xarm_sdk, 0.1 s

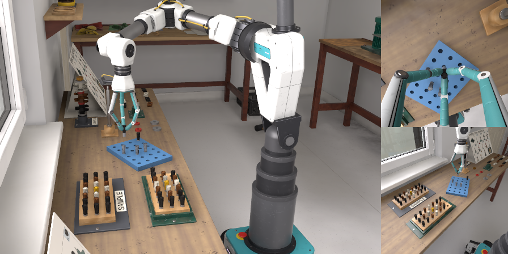R 501 -274 99, 1 0 -100, -87 -49 -1, 7, tips 0 -10 198, 9 5 199, -9 5 199. Base. Camera 690 1234 700, -26 -89 -37, -96 27 2
arm.set_servo_cartesian([501.5, -274.4, 99.4, -179.6, -0.2, -60.8])
arm.set_gripper_position(36)
arm.move_thumb(0.0, -10.3, 198.5)
arm.move_index(8.7, 5.3, 198.9)
arm.move_middle(-8.6, 4.9, 199.0)
base.move(0.0, 0.0, 0.0)

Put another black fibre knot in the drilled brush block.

arm.set_servo_cartesian([483.5, -213.3, 107.5, -179.9, -0.1, -60.8])
arm.set_gripper_position(0)
arm.move_thumb(0.0, 1.5, 193.9)
arm.move_index(-7.0, -4.2, 191.7)
arm.move_middle(8.1, -4.4, 191.2)
base.move(-0.1, 0.0, 0.0)
